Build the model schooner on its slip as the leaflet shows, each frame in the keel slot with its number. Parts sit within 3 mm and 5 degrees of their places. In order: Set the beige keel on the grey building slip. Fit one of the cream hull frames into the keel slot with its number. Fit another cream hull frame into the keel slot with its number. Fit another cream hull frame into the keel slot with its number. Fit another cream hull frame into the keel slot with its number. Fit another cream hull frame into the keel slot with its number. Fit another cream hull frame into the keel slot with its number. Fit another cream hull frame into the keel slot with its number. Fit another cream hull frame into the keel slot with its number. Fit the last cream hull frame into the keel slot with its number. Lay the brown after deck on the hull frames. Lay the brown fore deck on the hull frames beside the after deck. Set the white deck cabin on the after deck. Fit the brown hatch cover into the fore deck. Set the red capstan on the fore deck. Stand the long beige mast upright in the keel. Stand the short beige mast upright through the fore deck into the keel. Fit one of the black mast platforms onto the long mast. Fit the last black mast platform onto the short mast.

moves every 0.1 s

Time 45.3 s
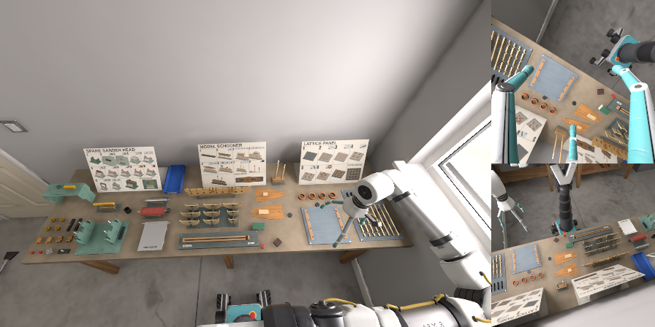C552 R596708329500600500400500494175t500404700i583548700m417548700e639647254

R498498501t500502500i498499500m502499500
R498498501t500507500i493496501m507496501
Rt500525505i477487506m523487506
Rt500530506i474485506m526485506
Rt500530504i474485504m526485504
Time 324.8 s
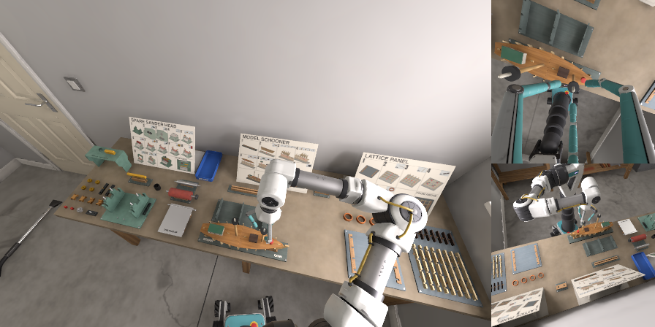C552 R515694320499600500592501462061t500463699i532518699m468518699e602632306

R498450524e492480498
R499460538
R499468547
R499473553
R498478545
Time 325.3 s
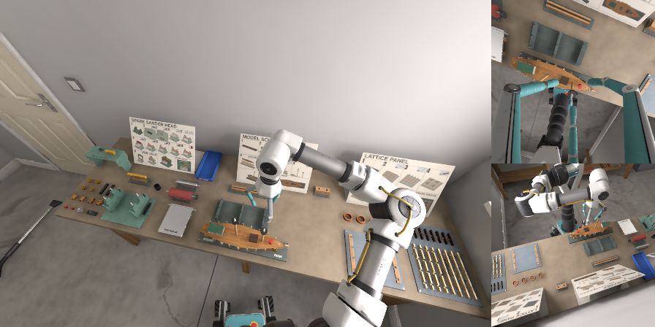C552 R515677336499600499592500462069t500459699i536521699m464520699e596626308

R498486527
hold
hold
hold
hold
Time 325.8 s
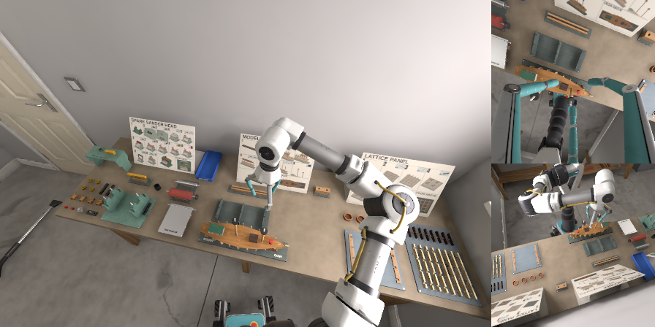C552 R515674343499600500593500462069t500459699i536521699m464520699e594625309

hold
R499499499
hold
hold
hold
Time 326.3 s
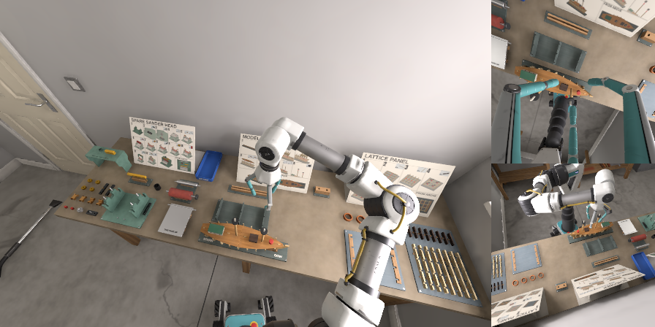C552 R515674343499600500593500462069t500459699i536521699m464520699e594625309

hold
hold
hold
hold
hold
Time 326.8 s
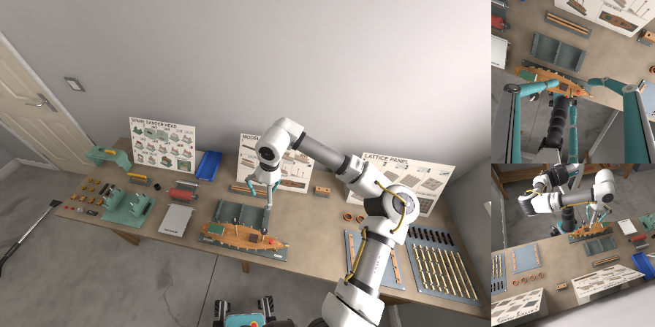C552 R515674343499600500593500462069t500459699i536521699m464520699e594625309

done
